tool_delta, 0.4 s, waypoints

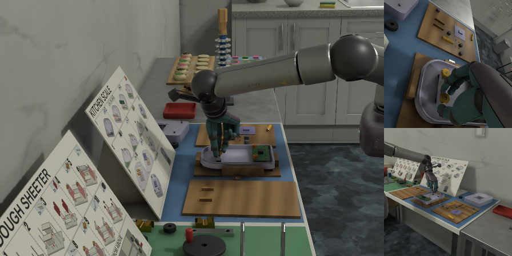R 58 585 1506, 1 100 -2, 39 2 92, 24, tips 15 28 125, 24 66 125, 6 66 125, -10 40 66, -21 39 60. Base. Camera 641, -1 33 94, 100 2 0

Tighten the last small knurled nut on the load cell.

R501501498499500382500t500500500i500500501m500500500r500500500l500500500 B500500500
